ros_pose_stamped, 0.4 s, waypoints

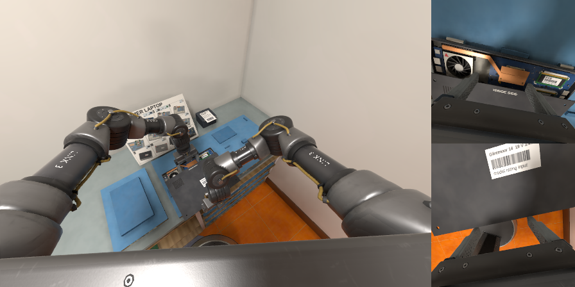R 335 -12 885, 10 7 -99, 54 -84 0, 100. L 544 120 885, -10 -7 -99, 54 -84 0, 100. Base. Camera 125 -10 1591, 62 -3 -78, -5 -100 0
right_pose: {position: {x: 0.3346, y: -0.0118, z: 0.8850}, orientation: {x: -0.957, y: -0.282, z: -0.057, w: 0.018}}
right_gripper: {position: 0.0998}
left_pose: {position: {x: 0.5444, y: 0.1201, z: 0.8853}, orientation: {x: 0.958, y: 0.282, z: -0.059, w: 0.018}}
left_gripper: {position: 0.1005}
base: {forward: 0.0000, left: 0.0000, turn_left: 0.000}

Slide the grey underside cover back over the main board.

right_pose: {position: {x: 0.3840, y: 0.0202, z: 0.8858}, orientation: {x: -0.957, y: -0.282, z: -0.067, w: 0.021}}
left_pose: {position: {x: 0.5841, y: 0.1446, z: 0.8844}, orientation: {x: 0.958, y: 0.278, z: -0.068, w: 0.021}}
